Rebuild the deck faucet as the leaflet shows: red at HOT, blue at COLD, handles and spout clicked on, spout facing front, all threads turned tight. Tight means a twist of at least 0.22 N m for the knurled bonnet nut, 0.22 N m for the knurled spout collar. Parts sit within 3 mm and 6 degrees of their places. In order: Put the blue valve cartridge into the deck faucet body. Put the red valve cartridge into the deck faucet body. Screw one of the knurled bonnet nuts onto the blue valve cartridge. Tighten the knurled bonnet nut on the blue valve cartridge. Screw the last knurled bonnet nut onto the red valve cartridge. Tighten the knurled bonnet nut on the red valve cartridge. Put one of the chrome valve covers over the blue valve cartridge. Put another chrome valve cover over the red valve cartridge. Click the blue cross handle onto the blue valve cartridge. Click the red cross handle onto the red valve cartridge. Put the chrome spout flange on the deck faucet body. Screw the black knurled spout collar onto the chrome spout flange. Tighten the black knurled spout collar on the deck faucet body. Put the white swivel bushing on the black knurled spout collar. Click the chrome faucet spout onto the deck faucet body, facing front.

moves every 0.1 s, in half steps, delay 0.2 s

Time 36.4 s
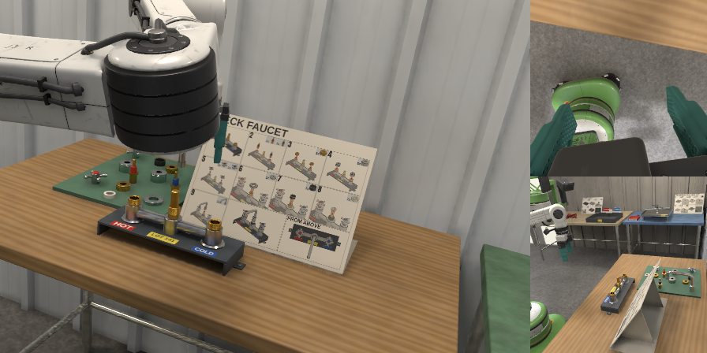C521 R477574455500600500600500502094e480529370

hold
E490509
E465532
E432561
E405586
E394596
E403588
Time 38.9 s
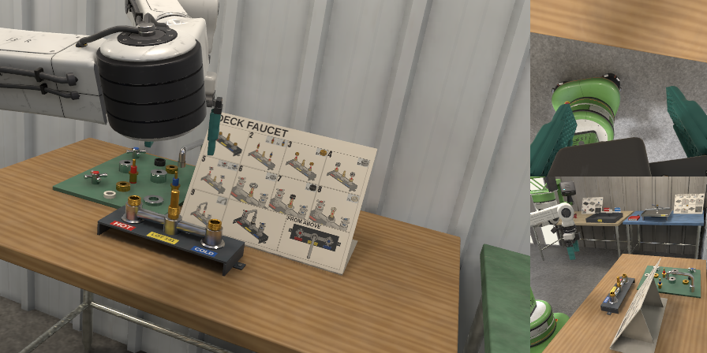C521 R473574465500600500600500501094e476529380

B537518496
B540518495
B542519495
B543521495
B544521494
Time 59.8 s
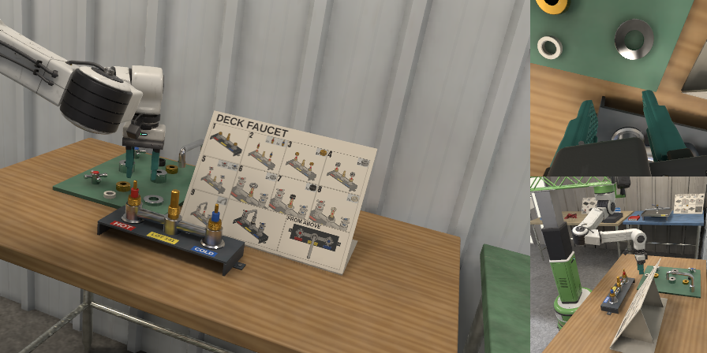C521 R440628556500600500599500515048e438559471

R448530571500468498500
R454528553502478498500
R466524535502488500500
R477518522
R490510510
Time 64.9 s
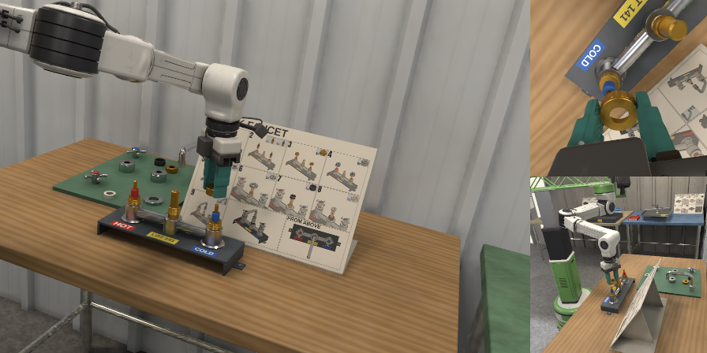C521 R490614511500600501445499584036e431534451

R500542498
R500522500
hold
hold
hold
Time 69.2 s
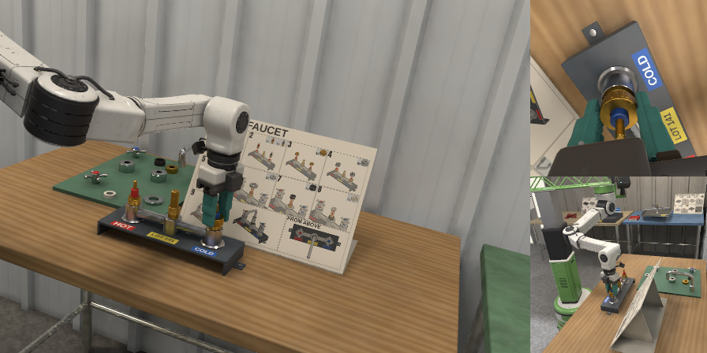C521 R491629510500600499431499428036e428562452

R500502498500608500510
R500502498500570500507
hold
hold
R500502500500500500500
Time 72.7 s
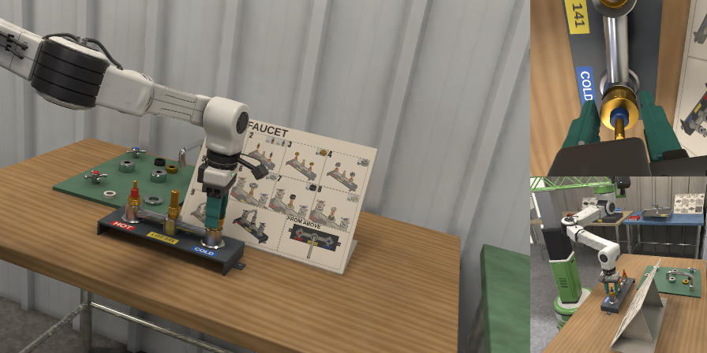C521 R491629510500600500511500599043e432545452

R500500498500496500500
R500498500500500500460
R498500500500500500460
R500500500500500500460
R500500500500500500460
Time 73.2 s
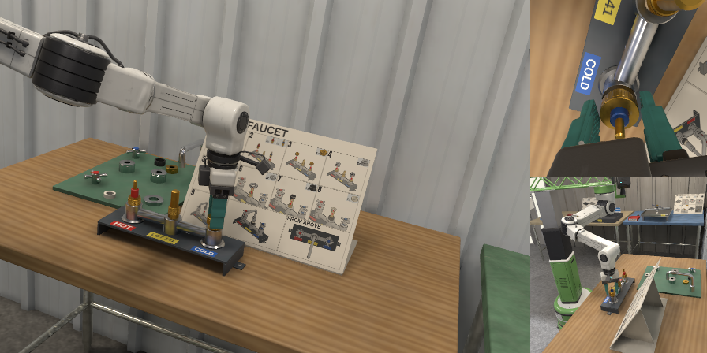C521 R491629510500600500483500598043e432545452

hold
hold
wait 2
R500500500500544500500
R500500500500586500500e500504500
R500500498500604500500
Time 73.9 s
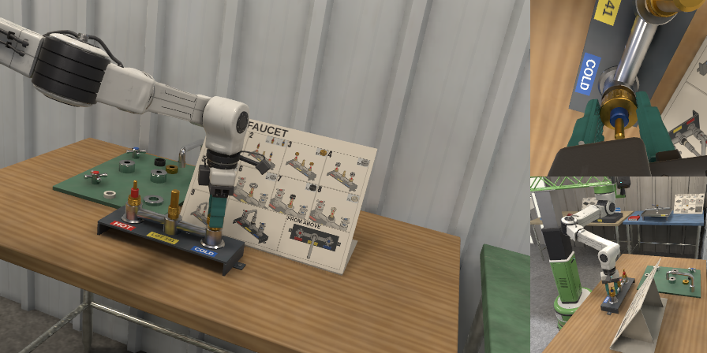C521 R491629510500600500482500598036e432545452

R500500498500606500500
R500500498500606500500e497512497
R500500498500606500500
R500500498500606500500e497508497
R500500498500606500500
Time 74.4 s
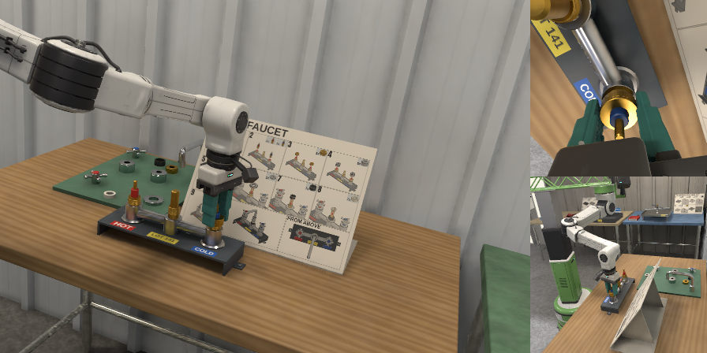C521 R491629510500600500565500576036e431547452

R500500498500606500500
R500500498500606500500e498512500
R500500498500604500500
R500500498500604500500
R500500498500606500500e498512500
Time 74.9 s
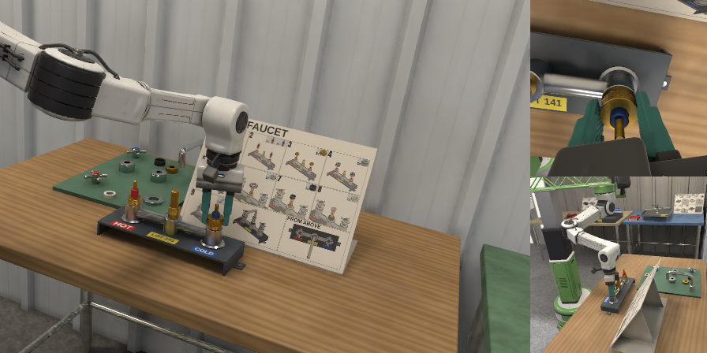C521 R491629510500600500600500490036e430550451

R500500498500606500500
R498500498500606500500
R498500498500606500500e496516499
R498500498500606500500
R498500498500606500500
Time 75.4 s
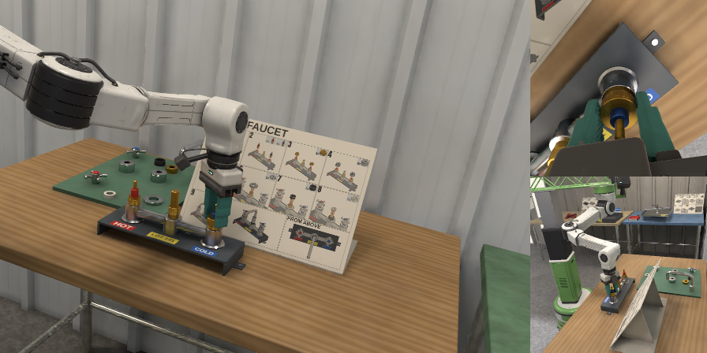C521 R491629510501600500549500413036e430554451

R498500498500606500500e496518501
R498500498500606500500
R498500498500606500500e496518501
R498500500500606500500
R498500500500604500500e493524503
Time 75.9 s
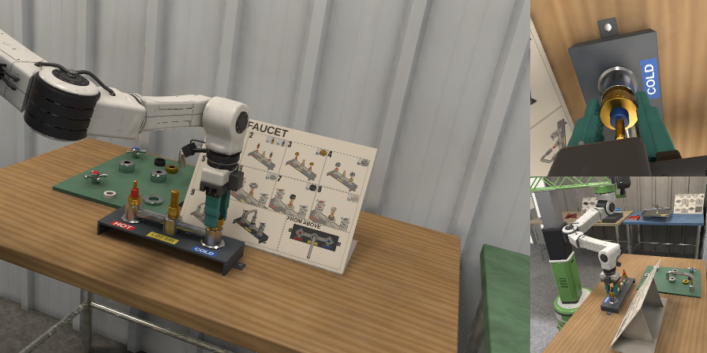C521 R491629510500600499456500410036e428559452

R500500500502604500500
R500500500502606500500e493522503
R500500500500600500510
R500500500500562500507
R500500500500524500500
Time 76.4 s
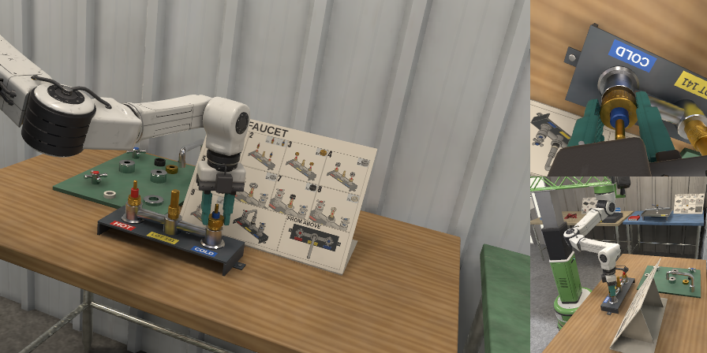C521 R491629510500600500401500484036e427565452

hold
hold
hold
R500498500500492500500
R500498500500456500500e505484497
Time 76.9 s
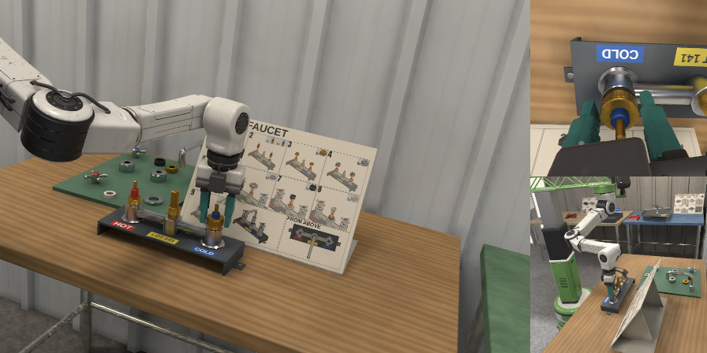C521 R491630510500600500401500513043e426567453

R500500500500418500500
R498500500500398500500e507474495
R498500502500396500500
R500498500500396500500e505474495
R500500500500394500500
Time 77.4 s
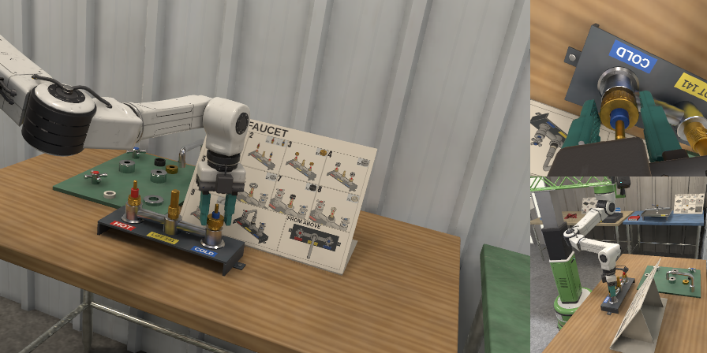C521 R491630510500600500407500464043e427564452

R500498498500394500500
R500500500500394500500e503478497
R500498500500396500500
R500500500500396500500
R500500500500394500500e504480499
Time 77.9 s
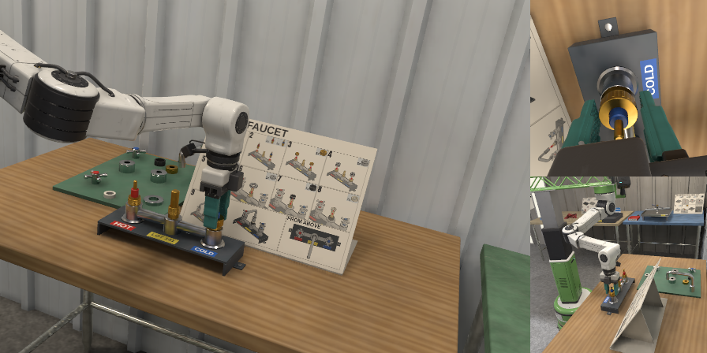C521 R491630510500600500477500403043e429558451

R500500500500394500500
R500498500500394500500
R500498500500394500500e506480501
R500500500500396500500
R500500500500396500500
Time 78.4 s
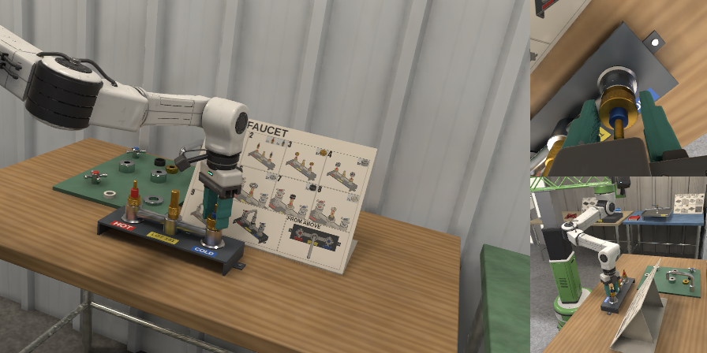C521 R491630510500600500566500425043e430554451

R500498500500394500500e505482503
R500498500500394500500
R500500500500394500500
R500500500500396500500e503488503
R500498500500396500500
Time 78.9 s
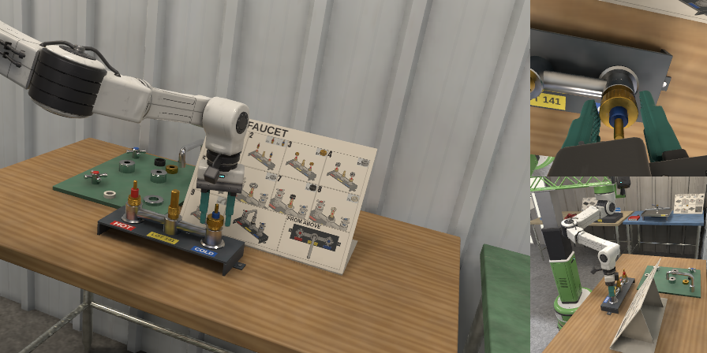C521 R491629510500600500599500512043e431549452

R500498500500394500500
R498500500500394500500e502486500
R498500500500394498500
R500500500500394498500
R500500500500402500500
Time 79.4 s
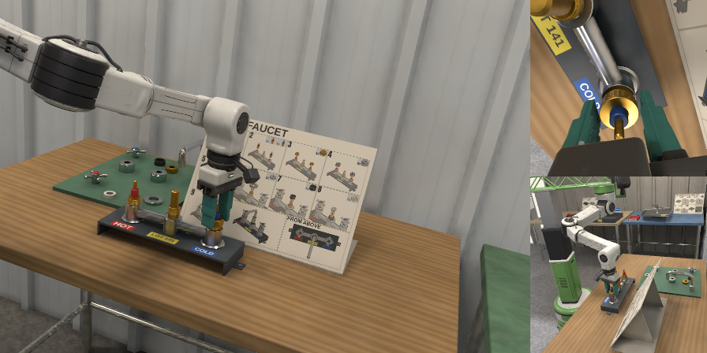C521 R491630510500600500547500588043e432546452

R500498500500438500500e505490505
R500498500500476500500
hold
R500500500500502500460
R500500500500502500460
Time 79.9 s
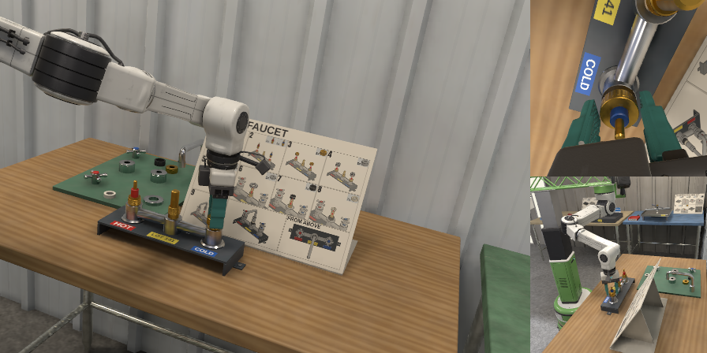C521 R491629510500600500482500598043e432544453

R500500500500500500460
R500500500500500500461
hold
hold
hold
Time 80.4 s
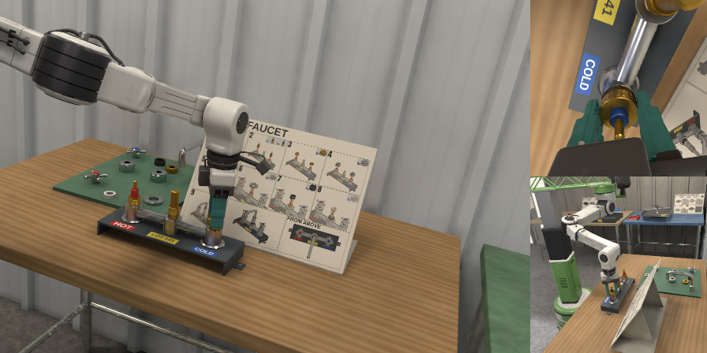C521 R491629510500600500483500599036e432544453

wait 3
R500500500500542500500
R500500500500586500500
R500500500500604500500e495508495
R500500500500604500500
R500500500500606500500
R500500500500606500500e497506497
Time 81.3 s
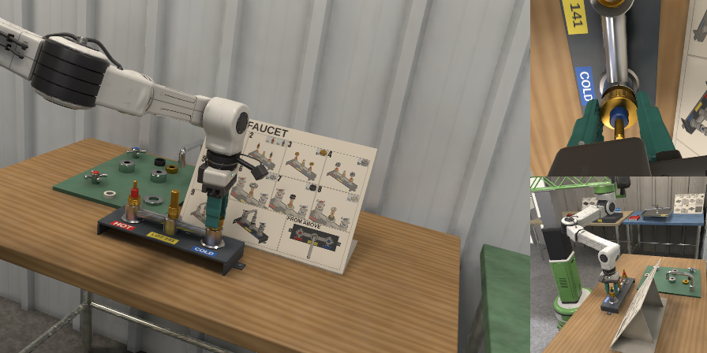C521 R491630510500600500531500595036e432546452

R500500500500606500500
R500500500500606500500
R500500500500606500500e495516497
R500500500500604500500
R500500500500604500500e498510500
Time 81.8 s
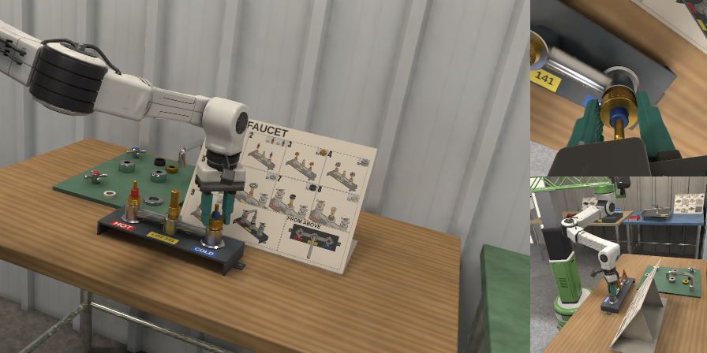C521 R491630510500600500596500528036e431549452

R500500498500606500500
R500500498500606500500
R500500498500606500500e496514499
R500500498500606500500
R500500498500606500500
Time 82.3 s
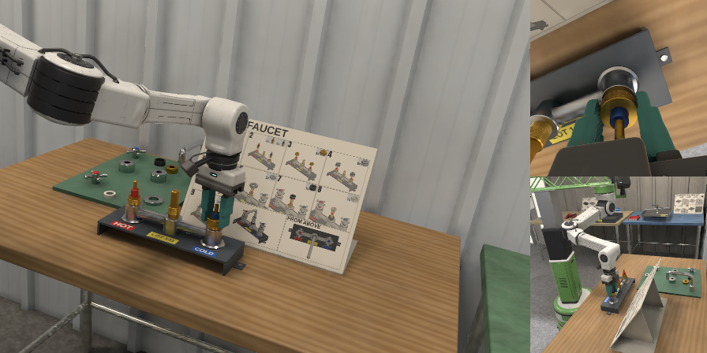C521 R491630510500600500578500438036e430553451

R500500498500606500500e496514499
R500500498500606500500
R500500498500606500500
R500500498500606500500e496520501
R500500498500606500500
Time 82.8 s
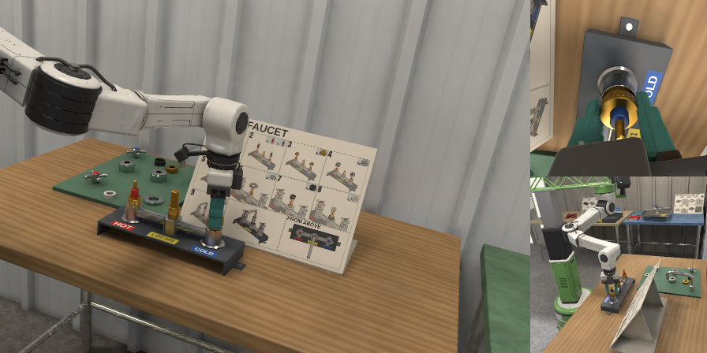C521 R491630510500600500494500400036e429557452

R500500498500606500500e497518503
R500500498500606500500
R500500498500604500500
R500500498500604500500e493522503
R500500498500598500510
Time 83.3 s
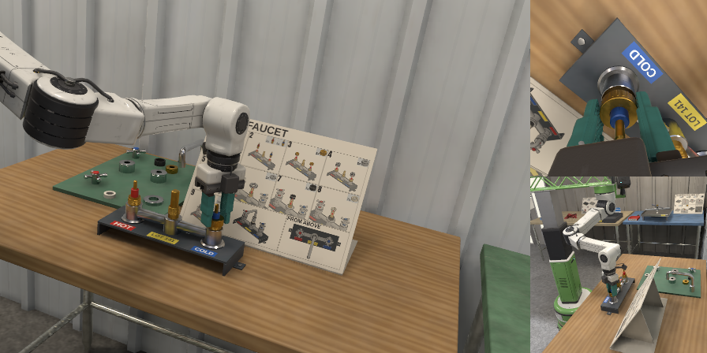C521 R491630510500600500414500448036e428562452

R500500498500564500507
hold
R500500498500504500500
hold
hold
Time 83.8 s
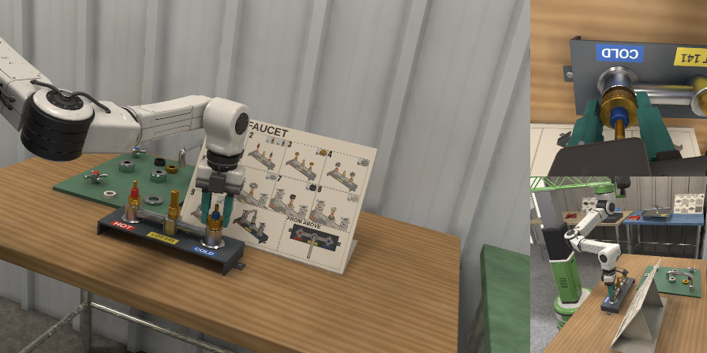C521 R491630510500600500401500512040e426567453

R500498502500492500500
R500498502500456500500e505484497
R500500500500416500500
R498500500500394500500e507474495
R498498500500392500500
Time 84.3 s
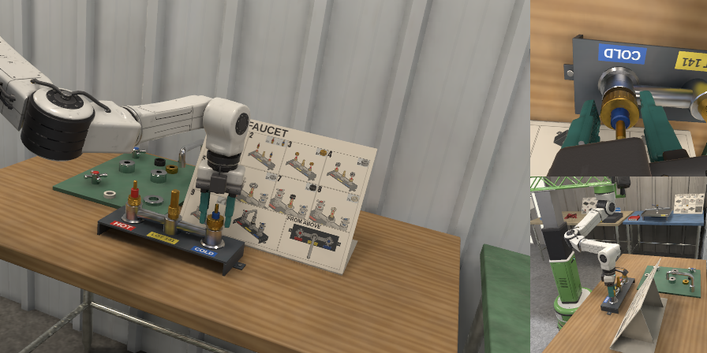C521 R491630510500600500400500500043e427566453

R500498500500392500500e507474497
R500500500500392500500
R500500500500392500500e505476497
R500500500500392500500
R500498500500390500500
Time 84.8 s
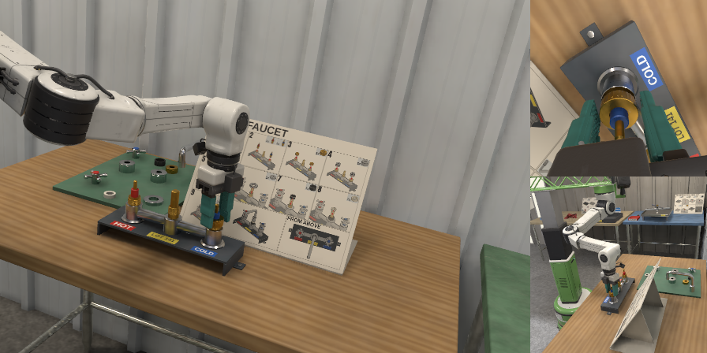C521 R491630510500600500444500417043e428560452

R500500500500390500500e504478499
R500498500500392500500
R500500500500392500500
R500500500500392500500e506482501
R500498500500392500500
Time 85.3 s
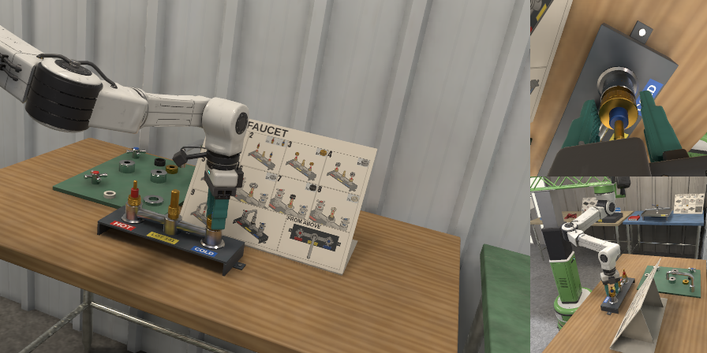C521 R491630510500600500539500408043e430554451

R500498500500392500500
R500498500500392500500e505484503
R500500500500392500500
R500500500500392500500
R500500500500390500500e502486500
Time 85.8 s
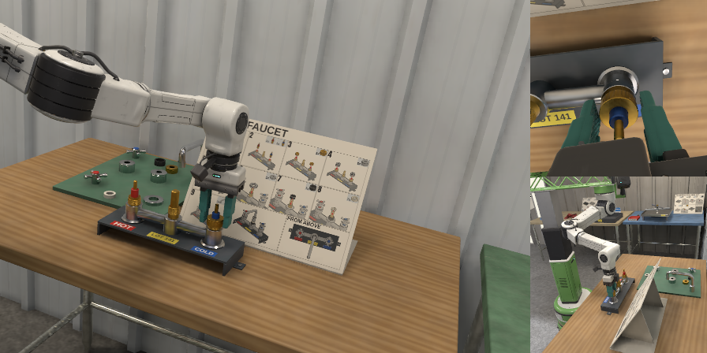C521 R491630510500600500598500482043e431550452

R500498500500390500500
R500498500500392500500e502482500
R498500500500392500500
R500500500500392500500
R500500500500392500500e500490500
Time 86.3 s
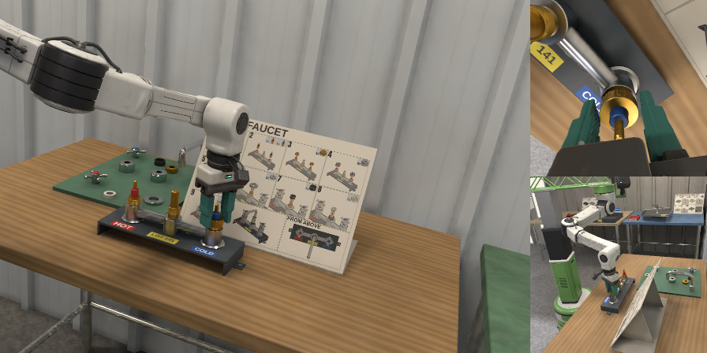C521 R491630510500600500569500572043e431547452

R500500500500392500500
R500498500500398500500e500488500
R500500500500436500500
R500500500500476500500
hold
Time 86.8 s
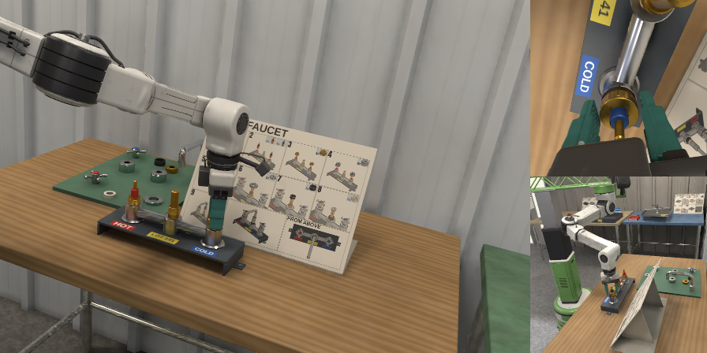C521 R491630510500600500479500598043e432544453

R500498500500500500460
R500498500500500500460
R500498500500500500460
hold
R500500500500500500463
hold
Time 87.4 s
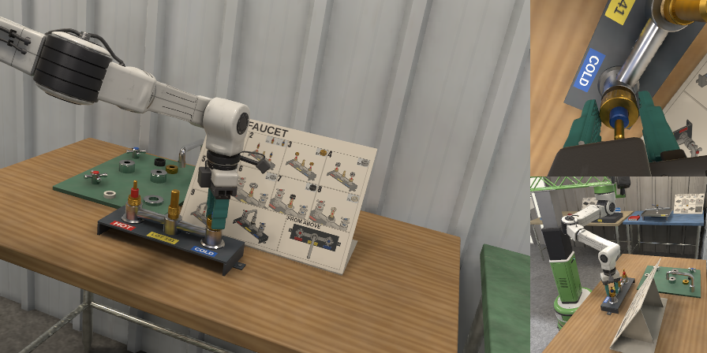C521 R491630510500600500468500595037e432544453

hold
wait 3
R500500498500544500500
R500500498500588500500e495506495
R500500500500608500500
R500500500500608500500e495506495
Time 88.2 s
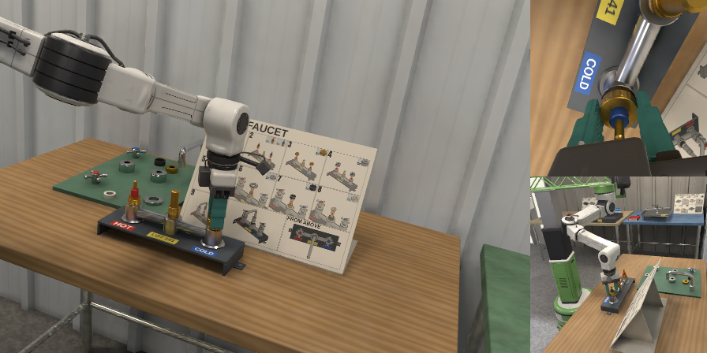C521 R491630510500600500489500599036e432545453

R500500500500608500500
R500500500500608500500
R500500500500610500500e497510497
R500500500500610500500
R500500500500608500500
